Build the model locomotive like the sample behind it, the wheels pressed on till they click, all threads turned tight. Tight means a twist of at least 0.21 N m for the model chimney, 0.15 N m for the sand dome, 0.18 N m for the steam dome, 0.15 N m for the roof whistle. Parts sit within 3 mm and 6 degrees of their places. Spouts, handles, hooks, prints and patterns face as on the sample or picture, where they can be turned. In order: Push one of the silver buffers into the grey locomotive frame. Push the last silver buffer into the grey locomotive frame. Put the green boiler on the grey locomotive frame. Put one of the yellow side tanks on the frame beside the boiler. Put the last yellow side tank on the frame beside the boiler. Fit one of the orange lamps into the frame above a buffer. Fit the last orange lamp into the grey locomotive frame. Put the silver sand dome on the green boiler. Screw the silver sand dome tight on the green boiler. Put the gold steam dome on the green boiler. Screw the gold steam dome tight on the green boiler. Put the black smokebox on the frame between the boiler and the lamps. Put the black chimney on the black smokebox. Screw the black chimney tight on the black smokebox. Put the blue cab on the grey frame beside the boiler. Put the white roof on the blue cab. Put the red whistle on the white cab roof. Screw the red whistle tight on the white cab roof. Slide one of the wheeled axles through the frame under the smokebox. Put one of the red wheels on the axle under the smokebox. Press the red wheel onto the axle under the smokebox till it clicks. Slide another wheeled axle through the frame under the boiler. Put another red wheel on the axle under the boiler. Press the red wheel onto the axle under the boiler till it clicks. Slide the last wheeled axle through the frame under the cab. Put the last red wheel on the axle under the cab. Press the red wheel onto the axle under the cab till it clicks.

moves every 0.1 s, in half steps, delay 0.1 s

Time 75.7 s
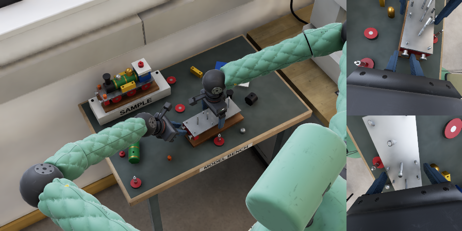C555 R525874515500600501446499584098e642770520 L495877504560571538554499416031e406774388

R500494497 L498496493
R500482497 L490490490501500501500
R500464497 L480484481
R500440497500498500500 L469476465500502506500
R498428496500496500460 L468470447497506511500
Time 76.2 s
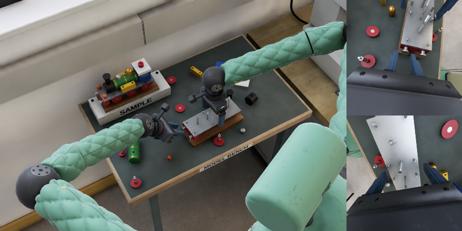C555 R525870515500600501446499584098e643769520 L492876501559571538554500416031e405772386

R493430493500492500460 L471464429493512521500
R486446489500490500461e480482506 L478464413491516527500e509388503
R468464484500486500500 L479462406489518531500
R449480479500480500500 L479460403488518533500
R426492471500472500500 L478462404485518533500
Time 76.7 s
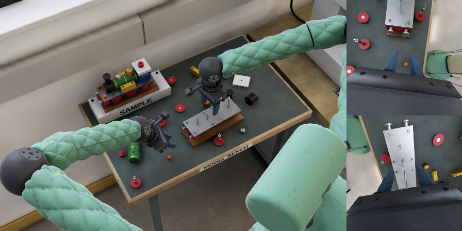C555 R520856513499600500438499579056e642764520 L486867481547584527544505410031e404745383

R409496463500468500500e390498525 L476462403485518533500e527406495
R396498456500464500500 L476460400487518534500e508434477
R394496455500462500500 L475460399488518533500e485470461
R397494455500462500500 L475458402488518533500e469494451
R398496456500464500500 L475460404488518533500e462512450
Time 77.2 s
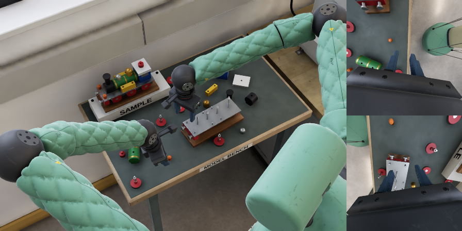C555 R496856503500600500417500556056e617763525 L480857457524596512528505404031e409719378

R400498457500464500500 L479462411488518530500e463522454
R401498459501464501500 L483468425489514526500e471520464
R401498459501464501500 L489476445492510520500e487506482
R401498459500464500500 L493482463495506514500e498496496
R403502460499464501500 L497488477497504509500e501496501
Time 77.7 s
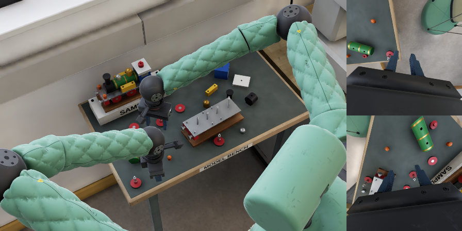C555 R470856492500600500404500526056e589763525 L475849438503600502515502401031e402719366

R411512463499466501500 L497494486499502504500
R426530468501470501500 L500496492499502501500
R446546476501476501500
R467556485501482501500
R484554491500488500500
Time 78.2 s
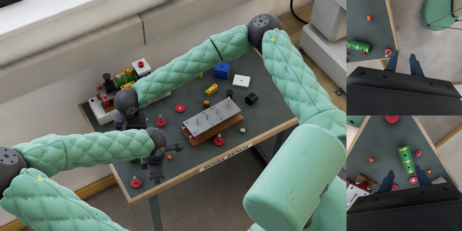C555 R450864485500600500400500500056e566767520 L474848436500600501513501401031e403717366

R496546493500492500500
R499528499
R500516497501498501500
R500508497
L500498497
